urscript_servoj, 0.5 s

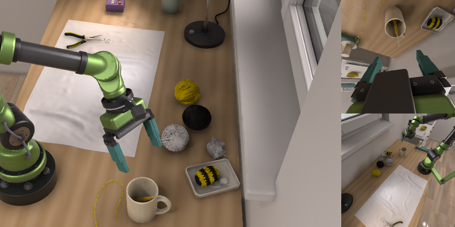R joints -1 -21 -37 129 -59 64 -128, 177 -271 231, 4 -47 -88, 100 9 0, 94. Camera -251 -790 1061, 49 49 -72, 74 -67 5
servoj([-0.0151, -0.3644, -0.6435, 2.2575, -1.0344, 1.1244, -2.2276])
rq_move(0)

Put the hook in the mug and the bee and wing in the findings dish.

halt
